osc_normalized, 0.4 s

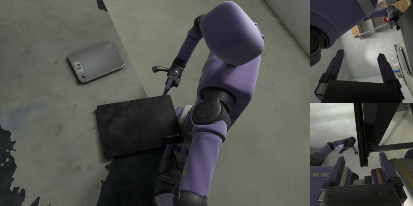R 215 -52 12, 6 100 0, 0 0 -100, 68. L 98 223 141, 9 -99 15, 58 -7 -81, 68. Camera 200 483 951, 4 -44 -90, -92 -36 14

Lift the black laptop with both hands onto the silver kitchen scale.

[0.000, 0.000, 0.000, 0.000, 0.000, 0.000, -1.00, -0.186, -0.104, -0.089, -0.271, 0.284, 0.667, -1.00]
